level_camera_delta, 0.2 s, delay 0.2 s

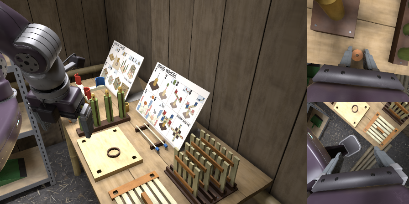R -203 336 454, -5 95 32, 98 10 -16, 94. L -438 728 1064, 38 90 22, 51 -1 -86, 35. Base. Camera 747, 0 51 86, 100 1 0

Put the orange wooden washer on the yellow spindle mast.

R500500500500500500500 L490461494500500500465
